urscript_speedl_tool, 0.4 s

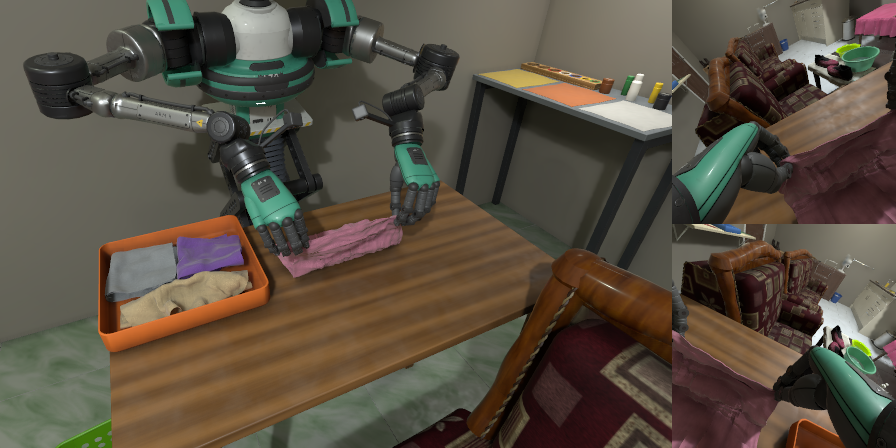R -60 424 563, 27 96 10, 45 -4 -89, 0, tips 14 41 126, 22 50 126, 4 50 126, -13 47 122, -27 49 110. L 121 429 653, -21 97 -12, -42 2 91, 0, tips 16 -44 122, 21 -57 125, 4 -57 125, -13 -53 122, -28 -55 109. Base. Camera 541, 0 56 83, 100 -1 0

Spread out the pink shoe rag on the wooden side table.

speedl(in_tool([0.001, -0.084, 0.000, -0.28, 0.00, -0.07]), a=5) # right
rq_move(255) # right
set_thumb([0.000, 0.000, 0.000]) # right
set_index([0.000, 0.000, 0.000]) # right
set_middle([0.000, 0.000, 0.000]) # right
set_ring([0.000, 0.000, 0.000]) # right
set_little([0.000, 0.000, 0.000]) # right
speedl(in_tool([0.002, 0.086, 0.002, 0.28, 0.03, -0.02]), a=5) # left
rq_move(255) # left
set_thumb([0.000, 0.000, 0.000]) # left
set_index([0.000, 0.000, 0.000]) # left
set_middle([0.000, 0.000, 0.000]) # left
set_ring([0.000, 0.000, 0.000]) # left
set_little([0.000, 0.000, 0.000]) # left
set_base([0.000, 0.000, 0.000])
